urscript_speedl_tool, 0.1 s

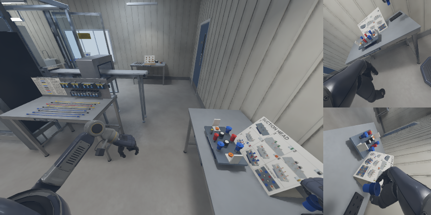R 534 473 139, 50 86 -4, 9 0 100, 23, tips 14 20 125, 15 72 125, 7 44 72, -10 40 64, -22 39 58. L -168 523 354, 0 100 0, -96 0 -27, 29, tips 15 -16 124, 15 -77 125, 6 -44 74, -10 -40 66, -21 -39 60. Base. Camera 765, 0 54 84, 100 0 0

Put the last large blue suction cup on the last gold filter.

speedl(in_tool([0.000, 0.000, 0.000, 0.00, 0.00, 0.00]), a=5) # right
rq_move(201) # right
set_thumb([0.000, 0.000, 0.000]) # right
set_index([0.000, 0.000, 0.000]) # right
set_middle([0.000, 0.000, 0.000]) # right
set_ring([0.000, 0.000, 0.000]) # right
set_little([0.000, 0.000, 0.000]) # right
speedl(in_tool([0.000, 0.000, 0.000, 0.00, 0.00, 0.00]), a=5) # left
rq_move(177) # left
set_thumb([0.000, 0.000, 0.000]) # left
set_index([0.000, 0.000, 0.000]) # left
set_middle([0.000, 0.000, 0.000]) # left
set_ring([0.000, 0.000, 0.000]) # left
set_little([0.000, 0.000, 0.000]) # left
set_base([0.250, 0.124, -0.39])
